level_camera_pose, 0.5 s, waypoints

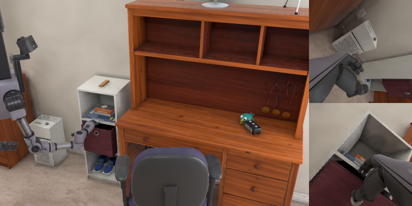R -503 1347 2273, 23 67 71, 21 -75 63, 50, tips 15 14 124, 24 81 125, 5 78 125, -14 79 121, -38 96 106. L -1137 1503 2282, 100 1 -9, -7 -51 -86, 37, tips 15 -21 125, 23 -73 126, 5 -73 126, -13 -73 121, -34 -73 109. Base. Camera 1930, 0 44 90, 100 1 0
R374837818523567571521425563050t500500500i500500500m500500500r500500500l500500500 L216876821600501491493449414037t500500500i500500500m500500500r500500500l500500500 B500500500

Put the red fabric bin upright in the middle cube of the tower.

R373850807522570568523429566048i500498500r500501500l500499501 L215876820600501491493449414037i500500499m500500499r500499500
